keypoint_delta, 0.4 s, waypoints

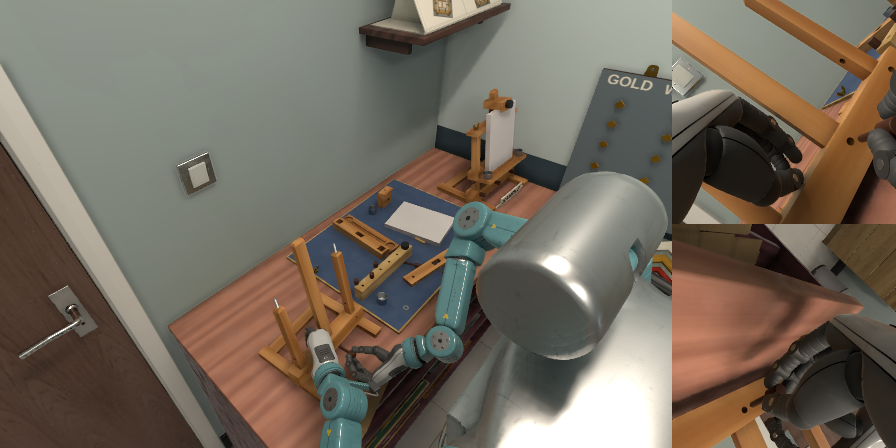R -4 845 526, -78 18 60, -46 49 -74, 4, tips 15 37 124, 24 55 125, 7 57 125. L -100 826 537, -33 80 50, 22 58 -78, 4, tips 15 -39 123, 23 -58 125, 6 -58 125. Base. Camera 1696, -4 64 77, 100 6 0

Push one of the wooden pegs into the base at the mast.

R500500500498503497502498504t502515495i498493498m500491496 L499513501503506492498493510t501512503i500500500m500500500 B500500500
